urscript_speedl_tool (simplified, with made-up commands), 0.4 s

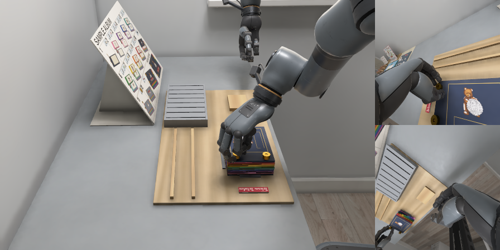R 188 432 1131, -1 26 -97, 1 97 26, 15, tips 17 31 124, 25 63 125, 6 62 125, -13 40 66. L 107 511 703, 0 100 1, 85 0 53, 21, tips 17 -28 123, 25 -65 124, 6 -65 124, -13 -40 67. Base. Camera 582, -1 53 85, 100 1 0

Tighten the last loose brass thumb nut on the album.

right: speedl(in_tool([0.000, 0.000, 0.000, 0.00, 0.00, 0.00]), a=5)
right: rq_move(213)
right: set_thumb([0.000, 0.000, 0.000])
right: set_index([0.000, 0.000, 0.000])
right: set_middle([0.000, 0.000, 0.000])
right: set_ring([0.000, 0.000, 0.000])
left: speedl(in_tool([0.000, 0.000, 0.000, 0.00, 0.00, 0.00]), a=5)
left: rq_move(236)
left: set_thumb([0.000, -0.009, 0.000])
left: set_index([0.000, 0.017, 0.000])
left: set_middle([0.000, 0.021, 0.000])
left: set_ring([0.000, 0.000, 0.000])
set_base([0.000, 0.000, 0.000])
